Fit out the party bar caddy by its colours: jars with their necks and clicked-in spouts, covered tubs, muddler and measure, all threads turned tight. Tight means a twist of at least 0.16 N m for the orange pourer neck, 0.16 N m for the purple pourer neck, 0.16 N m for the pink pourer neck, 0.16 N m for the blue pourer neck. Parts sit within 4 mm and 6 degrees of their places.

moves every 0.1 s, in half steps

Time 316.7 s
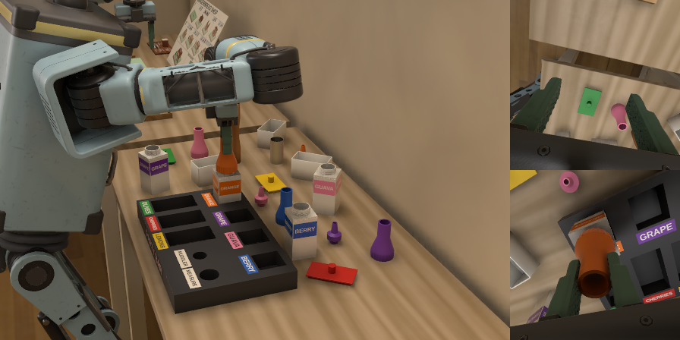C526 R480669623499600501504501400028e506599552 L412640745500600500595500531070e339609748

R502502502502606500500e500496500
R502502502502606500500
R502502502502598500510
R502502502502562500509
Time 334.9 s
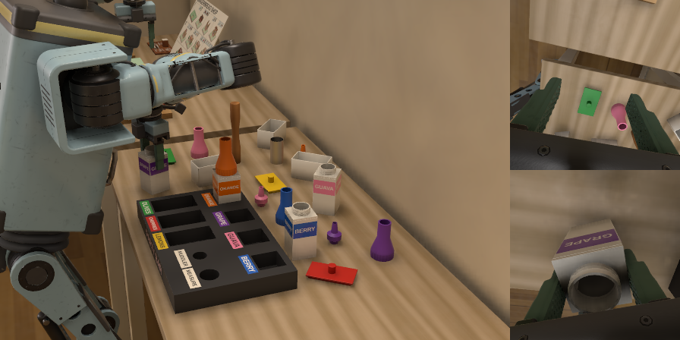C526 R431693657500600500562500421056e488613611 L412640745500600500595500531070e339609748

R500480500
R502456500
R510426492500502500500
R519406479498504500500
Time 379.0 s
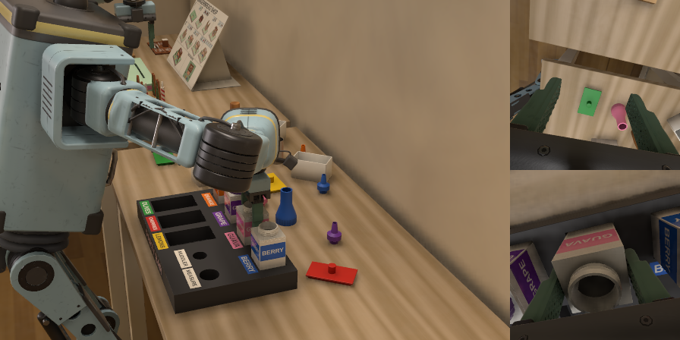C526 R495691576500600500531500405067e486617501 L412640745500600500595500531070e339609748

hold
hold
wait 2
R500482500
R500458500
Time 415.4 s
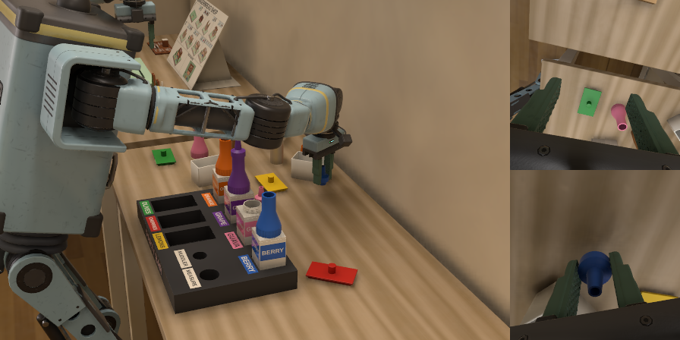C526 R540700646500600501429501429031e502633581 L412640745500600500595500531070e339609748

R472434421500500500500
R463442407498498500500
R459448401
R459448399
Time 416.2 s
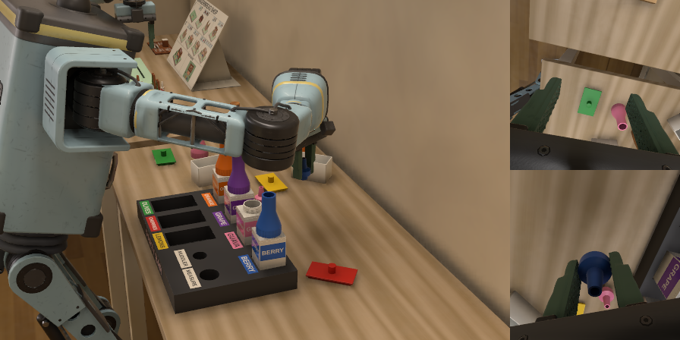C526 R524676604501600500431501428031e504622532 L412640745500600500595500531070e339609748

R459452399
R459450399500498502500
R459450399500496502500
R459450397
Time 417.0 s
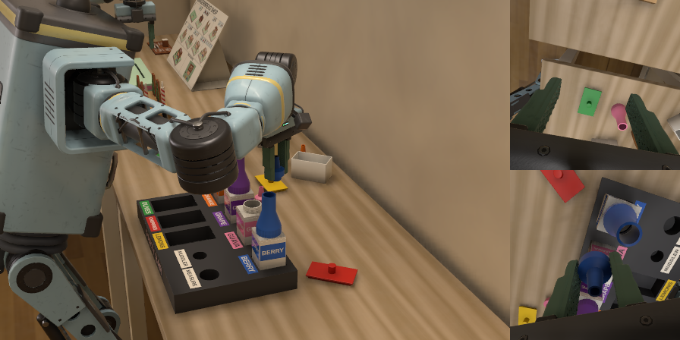C526 R507655560501600500433501425031e477612492 L412640745500600500595500531070e339609748

R472486431
R485506458
R494512484
R500506496
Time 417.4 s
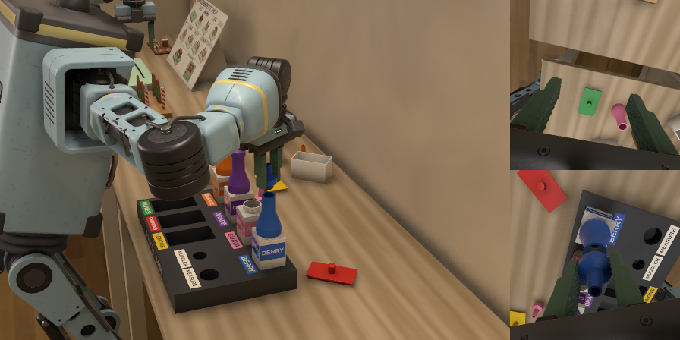C526 R503655552500600500434500425031e467611485 L412640745500600500595500531070e339609748

hold
hold
hold
R500504500
R500508500500500502500
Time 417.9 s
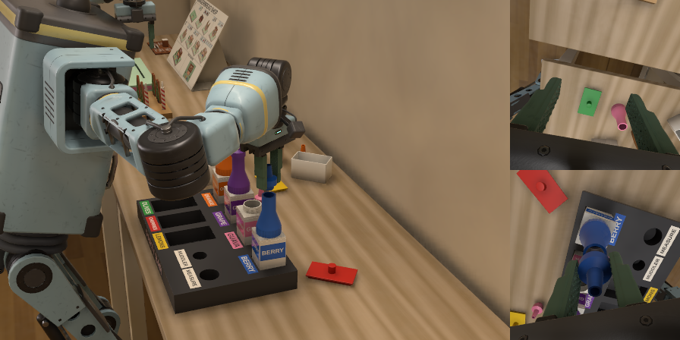C526 R503656552500600500434500425031e467611485 L412640745500600500595500531070e339609748

R500510498
R500512498
R500512500
R500510502
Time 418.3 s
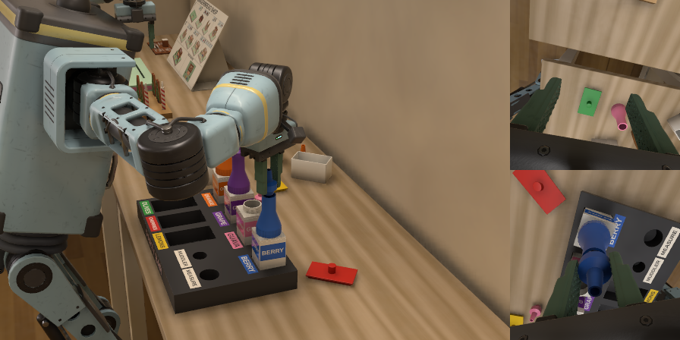C526 R503658552499600500434500425031e466611485 L412640745500600500595500531070e339609748

R500510502
R500512500
R500512498
R500510500
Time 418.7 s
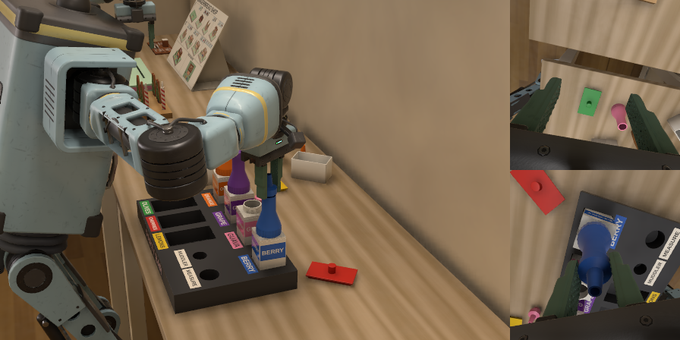C526 R503661552499600500434500425031e466611485 L412640745500600500595500531070e339609748

R500510500
R500510500
R500512500
R500516500
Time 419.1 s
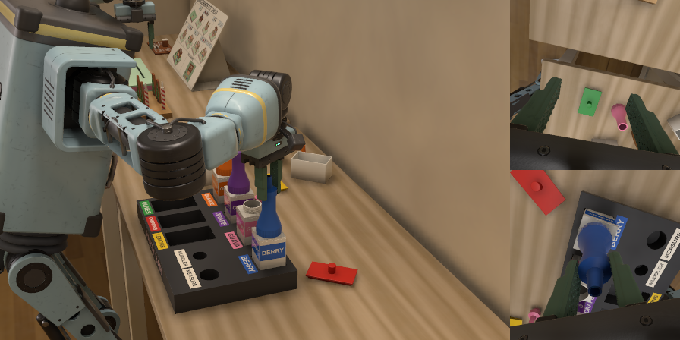C526 R503662552500600500434500425031e466611485 L412640745500600500595500531070e339609748

R500520500
R500526500
R500528500
R500534500
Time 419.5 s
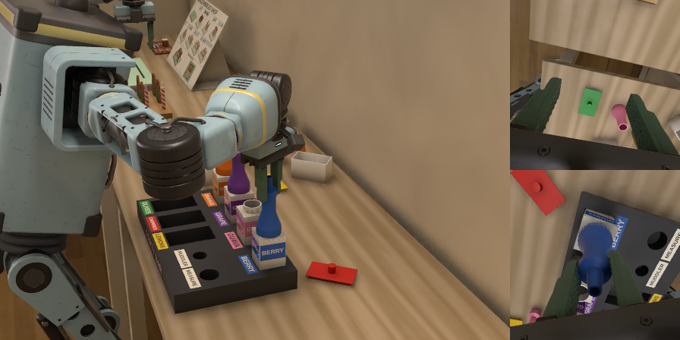C526 R504662552501600500434501425032e466611485 L412641745500600500595500531070e339609748

R502502500
hold
hold
hold
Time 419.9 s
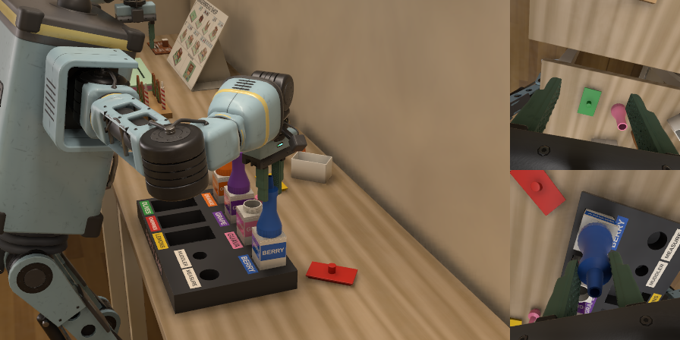C526 R504662552499600500434500425031e466611485 L413640745500600500595500531070e339609748

hold
hold
hold
R498500500500500500514
hold
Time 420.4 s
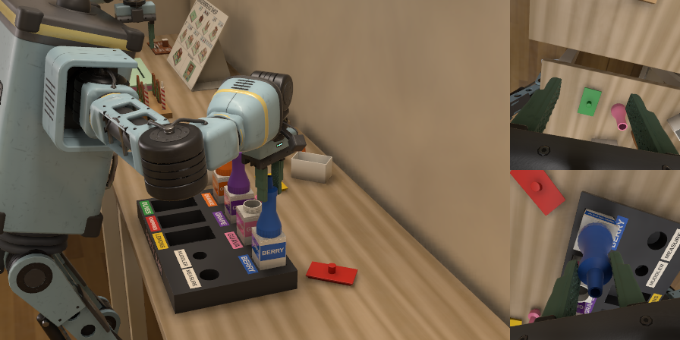C526 R504662552500600500434500425040e466611485 L412640745500600500595500531070e339609748

hold
hold
R500492500
R500478500
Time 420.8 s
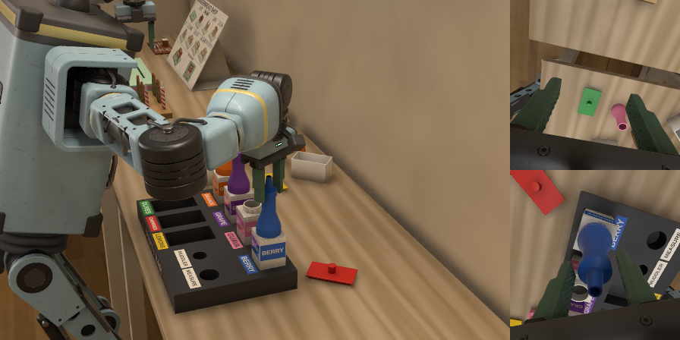C526 R504661552500600500434500425045e466611485 L412640745500600500595500531070e339609748

R500454500
R504430500
R518422503
R540430507
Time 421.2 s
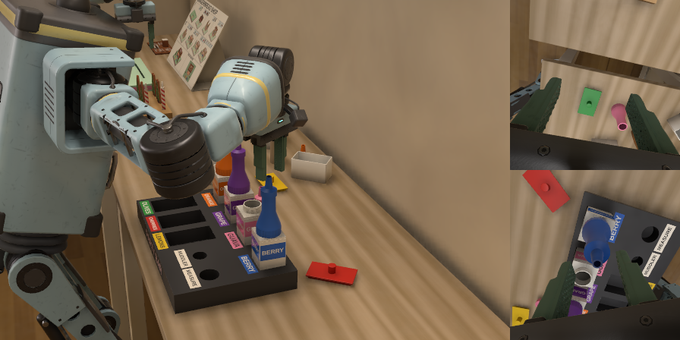C526 R505648552500600500434500425045e469610487 L412640745500600500595500531070e339609748

R548448509
R542470507
R528488505
hold
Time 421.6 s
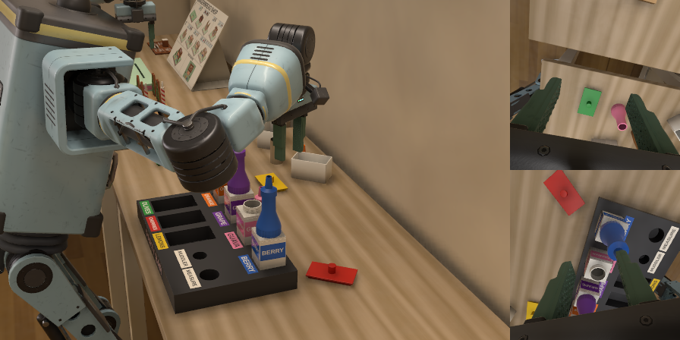C526 R513641554499600500434500425045e476610492 L413640745500600500595500531070e339609748

R502500500
hold
hold
B500500497
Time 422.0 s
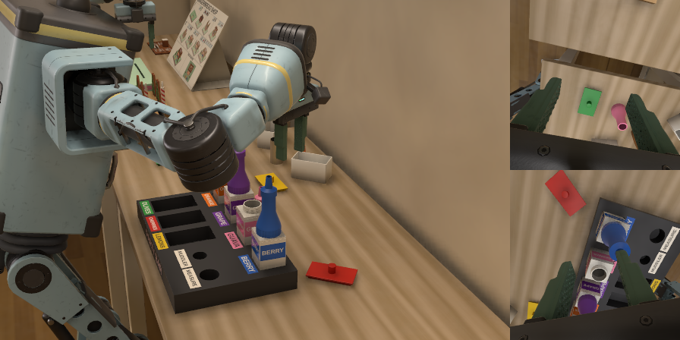C526 R514640554500600500434500425045e476610492 L413640745500600500595500531070e339609748

B499499487
B497498472
L500500498 B496497458
B495497446
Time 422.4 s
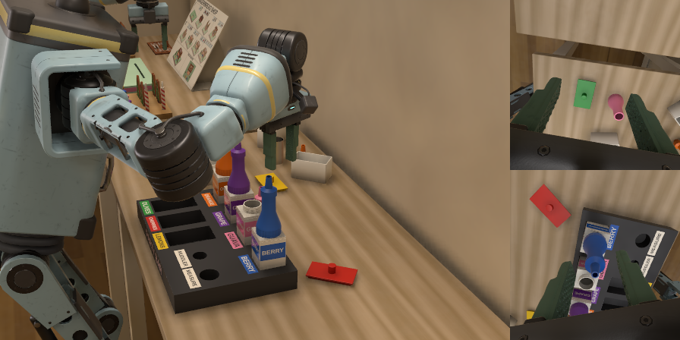C526 R508640540500600500427500432045e467610484 L425640740500600500598500521070e350609750

B494496437
B494496431
B493496429
B493496429
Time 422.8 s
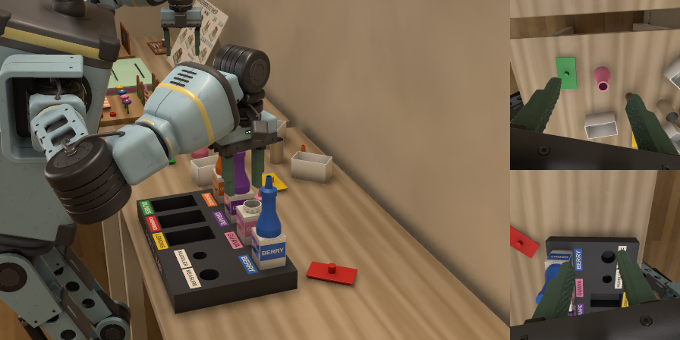C526 R489640514500600500414500449045e438610468 L450640726500600500600500500070e377609752

B494496432
B494496437
B495496446
B496497459
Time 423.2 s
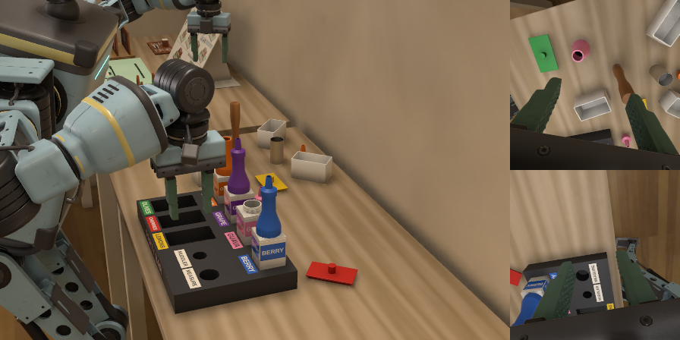C526 R469640494500600500406500465045e408610458 L468640710500600500598500482070e403609748

B498498472
B499499487
R502500502500500500500
hold
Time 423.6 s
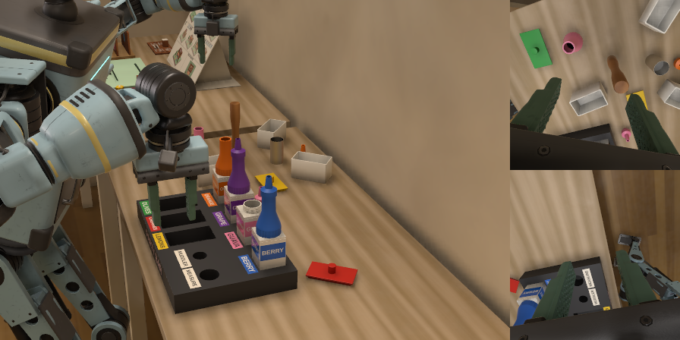C526 R464640491500600500405500468045e400610456 L472640707500600500598500479070e410609746

hold
hold
L510492498
L524488495500500500486
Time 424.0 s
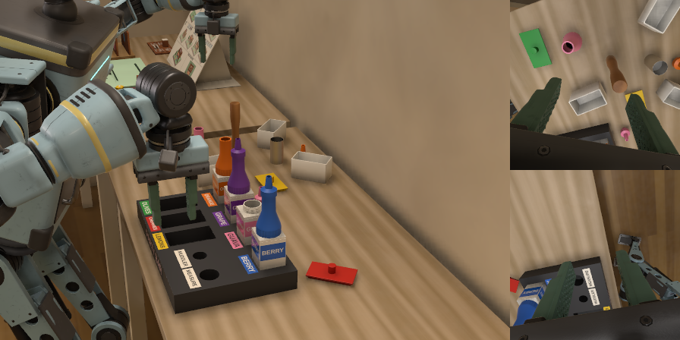C526 R464640491500600500405500468045e400610456 L473639707500600500598500479069e411609746

L552512491500498500500
L578544486500496500500
L592566483500496500500
L596570483500496500500
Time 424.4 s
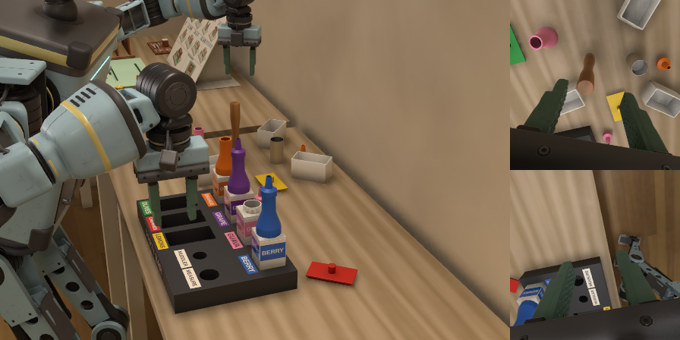C526 R465640491500600500405500468045e400610456 L490649704499600500598501481056e423610742

L596572481500494500500
L598574481502494498500e575514460
L596574483502496498500
L596572483500496498500
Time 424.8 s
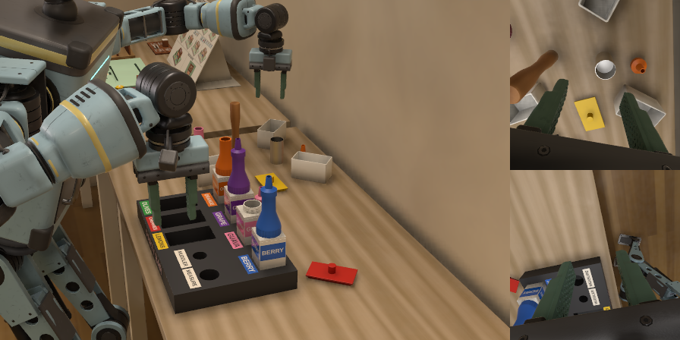C526 R464640491500600500405500468045e400610456 L508663700499600500599501484056e440614734

L594574483500494498500
L590578483500494498500
L576586486502496498500
L558588488502496498500
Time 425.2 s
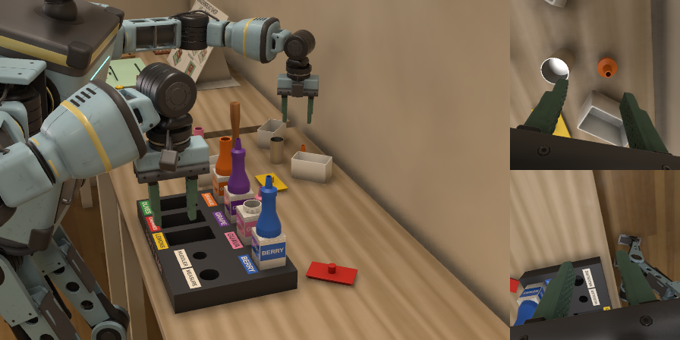C526 R465640491500600500405500468045e400610456 L529682696499600500599501489056e454621721

L534574495e527526463
L514552500500498498500
L504526502
hold
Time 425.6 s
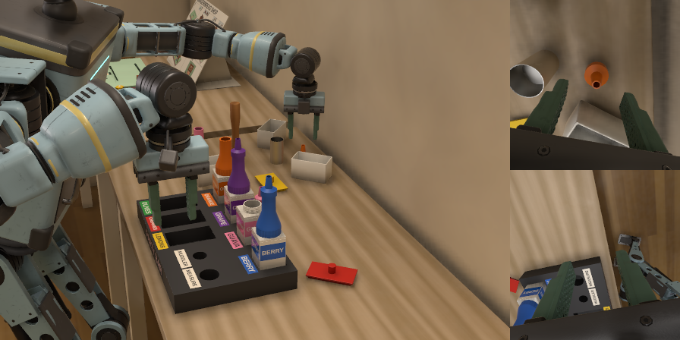C526 R464640491500600500405500468045e400610456 L532692696500600500599500490056e458625715

hold
hold
L502518500
L502538500
L502558500
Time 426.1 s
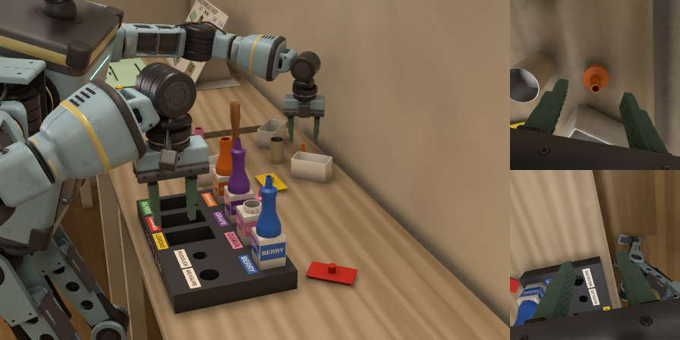C526 R464640491500600500405500468045e400610456 L532696696500600500599500490056e458627714

L502564502
L500556500
L500538500
L500518500
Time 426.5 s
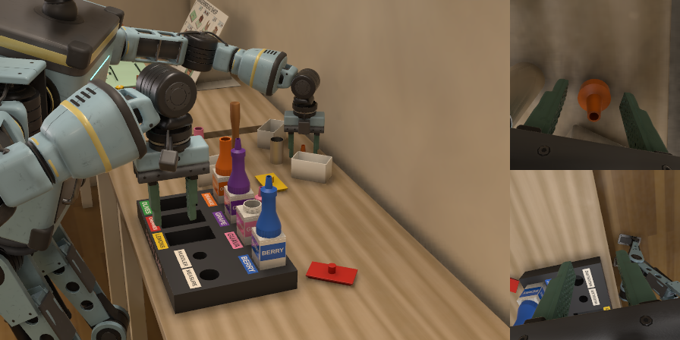C526 R464640491500600500405500468045e400610456 L532707696500600500599500490056e459633711

L500506500
hold
L500500500500500500466
hold
